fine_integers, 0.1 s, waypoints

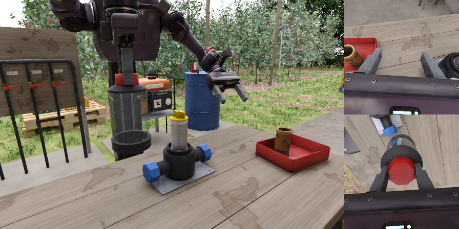R 594 -163 318, 0 0 -100, 99 -16 1, 48. L 530 221 218, 82 -15 -56, -18 -98 0, 76. Base. Camera 1039 -282 362, -85 44 -28, 46 89 -2
59372,-16267,31790,23905,20288,16,4821,53035,22108,21807,26932,-2426,14317,7564,0,0,0

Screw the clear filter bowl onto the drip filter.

58565,-11333,37790,21487,22841,-1,3843,53012,22134,21808,26932,-2517,14207,7563,-16,-13,-10
